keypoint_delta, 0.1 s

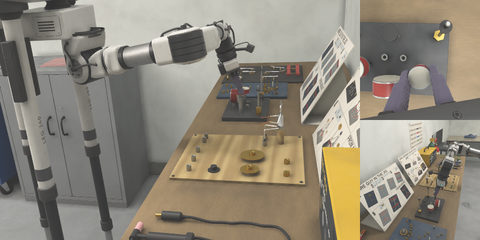R 183 425 1438, 30 95 0, 1 0 -100, 29. Base. Camera 521, -3 34 94, 100 8 0

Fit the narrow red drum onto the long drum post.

R500505500500500471500500529
